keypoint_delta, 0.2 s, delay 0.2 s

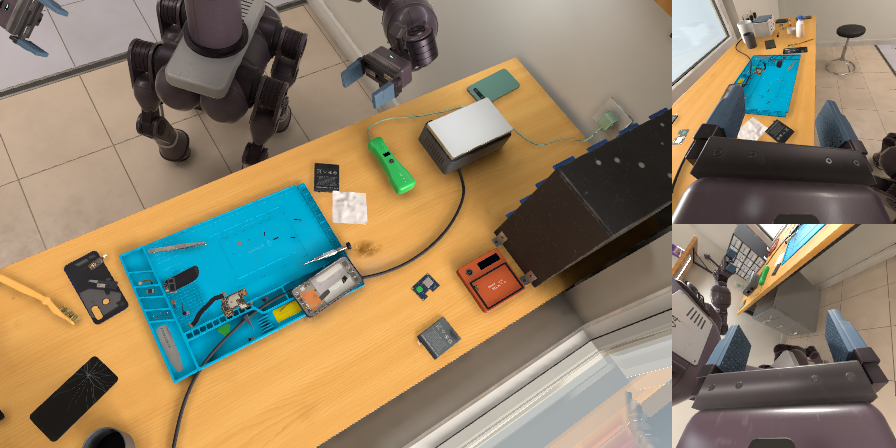R -523 938 887, 85 15 -50, -48 62 -62, 94. L 171 852 732, -74 13 -66, -60 29 74, 88. Camera 1077, 12 89 43, 99 -13 0

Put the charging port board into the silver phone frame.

R500500500500501499500501500 L461472421540567478486493510
